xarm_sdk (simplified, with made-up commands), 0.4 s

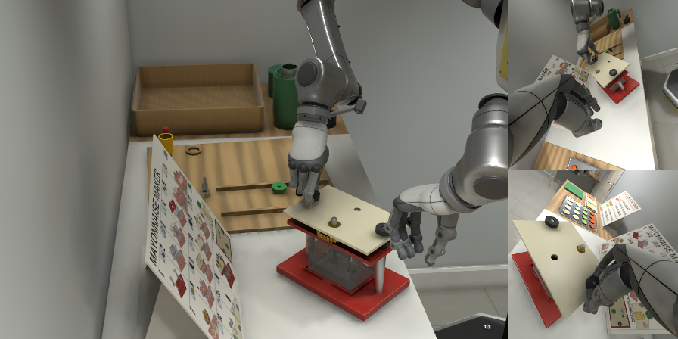R 663 15 155, 1 0 -100, 64 76 1, 12, tips 16 31 122, 18 70 123, 7 49 68, -11 46 60. L 655 357 248, 0 0 -100, -22 98 0, 14, tips 16 -35 134, 25 -66 135, 6 -66 135, -11 -66 131. Base. Camera 1283 1121 925, -36 -80 -49, -91 41 0
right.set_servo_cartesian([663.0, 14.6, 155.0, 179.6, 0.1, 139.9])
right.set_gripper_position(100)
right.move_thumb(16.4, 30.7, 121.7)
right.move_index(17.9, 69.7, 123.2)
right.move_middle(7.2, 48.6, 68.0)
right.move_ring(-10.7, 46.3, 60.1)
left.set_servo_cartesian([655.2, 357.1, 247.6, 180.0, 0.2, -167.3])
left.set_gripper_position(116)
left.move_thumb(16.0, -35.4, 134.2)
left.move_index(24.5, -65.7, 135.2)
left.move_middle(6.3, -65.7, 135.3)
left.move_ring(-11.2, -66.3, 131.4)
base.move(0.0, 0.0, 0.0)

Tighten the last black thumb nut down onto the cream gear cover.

right.set_servo_cartesian([662.3, 14.9, 155.4, 178.9, 0.4, 108.0])
right.set_gripper_position(0)
right.move_thumb(16.4, 46.6, 116.7)
right.move_index(20.9, 52.6, 115.6)
right.move_middle(7.2, 48.1, 68.4)
right.move_ring(-10.7, 46.1, 60.3)
left.set_servo_cartesian([653.9, 358.9, 247.7, 180.0, 0.2, -167.3])
left.move_thumb(15.8, -35.8, 134.3)
left.move_index(24.7, -65.8, 135.0)
left.move_middle(6.3, -65.5, 135.4)
left.move_ring(-11.3, -66.2, 131.4)
base.move(-0.1, -0.1, 0.0)
